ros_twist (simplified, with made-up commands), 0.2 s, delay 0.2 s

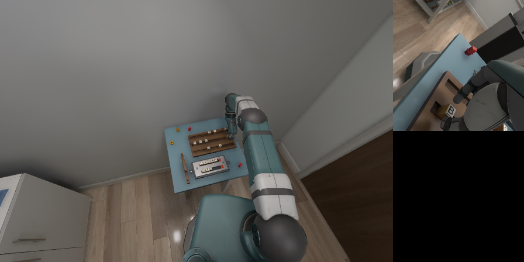R 585 124 47, -1 14 -99, -91 -41 -5, 15, tips 16 26 124, 15 69 125, 7 44 74. Base. Head 14 56. Camera 9 191 899, 54 14 -83, 25 -97 0

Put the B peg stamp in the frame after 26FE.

twist: {linear: {x: 0.000, y: 0.000, z: -0.003}, angular: {x: 0.00, y: 0.00, z: 0.00}}
gripper: {position: 0.006}
thumb: {thumb_x: 0.000, thumb_y: 0.011, thumb_z: 0.000}
index: {index_x: 0.000, index_y: -0.012, index_z: 0.000}
middle: {middle_x: 0.000, middle_y: 0.000, middle_z: 0.000}
cmd_vel: {linear: {x: 0.000, y: 0.000}, angular: {z: 0.00}}
head: {pan: 0.00, tilt: 0.00}
